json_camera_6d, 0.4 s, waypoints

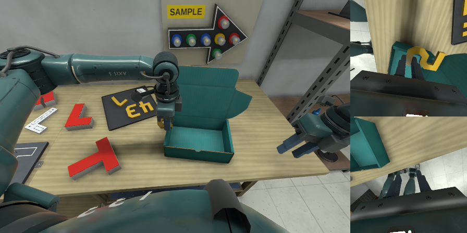R 327 98 416, -26 65 72, 96 27 10, 40. L -26 27 504, -2 70 72, 5 -71 70, 15. Base. Head 15 46. Camera 509, 0 -69 -72
{"right": {"position": [0.327, 0.098, 0.416], "rotation": [0.130, -0.711, 0.691, 0.957, 0.272, 0.099], "gripper": 0.040}, "left": {"position": [-0.026, 0.027, 0.504], "rotation": [-0.999, -0.046, 0.022, 0.048, -0.715, 0.698], "gripper": 0.015}, "base": [0.000, 0.000, 0.000], "head": [0.262, 0.803]}

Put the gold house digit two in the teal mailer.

{"right": {"position": [0.327, 0.098, 0.416], "rotation": [0.128, -0.713, 0.689, 0.958, 0.268, 0.099], "gripper": 0.040}, "left": {"position": [0.050, 0.051, 0.508], "rotation": [-0.998, -0.047, 0.029, 0.054, -0.717, 0.695], "gripper": 0.010}, "base": [0.000, 0.000, 0.000], "head": [0.260, 0.802]}
